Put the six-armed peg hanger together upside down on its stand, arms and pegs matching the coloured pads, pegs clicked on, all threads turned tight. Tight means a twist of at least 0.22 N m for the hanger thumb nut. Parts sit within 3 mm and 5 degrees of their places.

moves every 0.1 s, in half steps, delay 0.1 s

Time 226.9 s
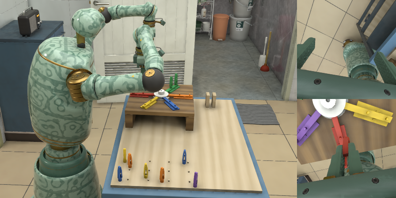C527 R495670638500600499491499400009e506641573 L503664741500600500521500402110e438623771

R498524508
R498508502
hold
hold
R498504500500498500500
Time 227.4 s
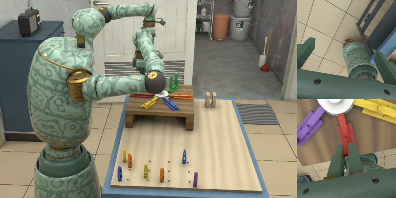C527 R495674640500600500490500400009e507643573 L503664741500600500521500402110e438623771

R498508500
R498512500
R498514500
R500522500
R500530500
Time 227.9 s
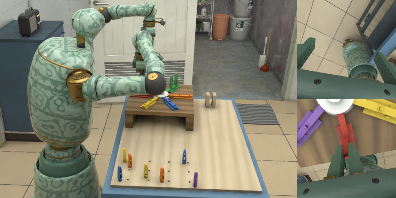C527 R495676640501600500491500400009e507645573 L503664741500600500521500402110e438623771

R500532500
hold
hold
hold
R500510500
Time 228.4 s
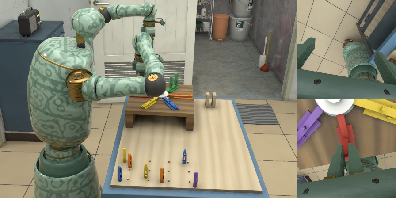C527 R495678640501600500491500400009e507646573 L503664741500600500521500402110e438623771

R500502500
hold
R498500500502500500521
hold
hold
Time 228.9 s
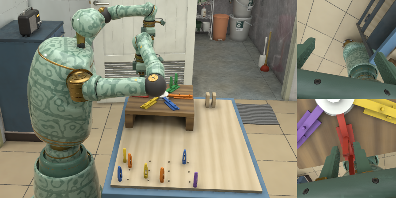C527 R495678640500600501491501400030e507646573 L503664741500600500521500402110e438623771

hold
R500496500
R500474500
R501452496
R504450480
R513464458
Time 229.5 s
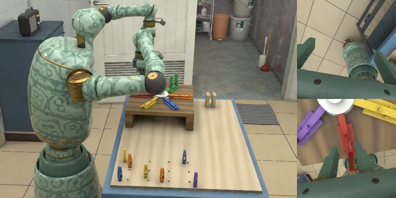C527 R495672639500600501491501400030e506641571 L503664741500600500521500402110e438623771

R528486426e477496427
R538508402e465512398
R543520387e451516387
R545522381e440514391
R545522379
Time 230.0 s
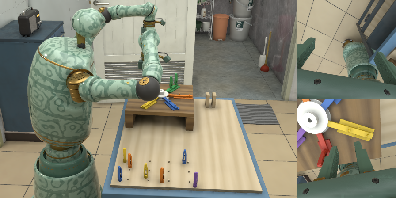C527 R504671616500600501491501400030e495642545 L503664741500600500521500402110e438623771

R547524379498500500494
R547522381
R545522381
R545524379
R547524379
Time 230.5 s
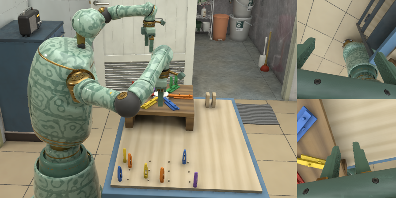C527 R516678584499600501491501400024e477647526 L503664741500600500521500402110e438623771

R549524380
R547524379
R547524379
R547524381
R542532394498502498500
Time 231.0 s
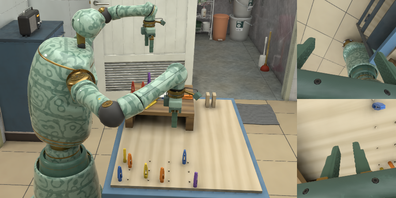C527 R529684551499600501491501400024e468650519 L503664741500600500521500402110e438623771

R533542413
R522546446
R510542474
R504524491
R500508498
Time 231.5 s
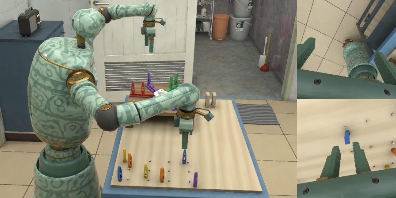C527 R535695535500600500490500400024e466653519 L503664741500600500521500402110e438623771

hold
hold
R500522500
R500544500500502500500
R500542500
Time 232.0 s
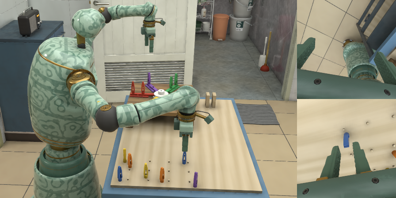C527 R535699535500600500490500400024e466654518 L503664741500600500521500402110e438623771

R500526500
R498512502
hold
hold
R500498500500500500476
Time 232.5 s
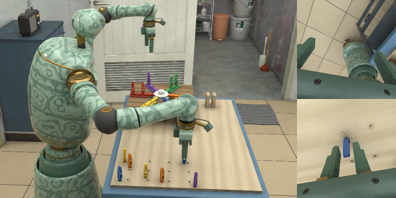C527 R535704535500600500490500401024e466655518 L503664741500600500521500402110e438623771

hold
hold
hold
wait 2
R497474503500502500500
R497450512500504500500
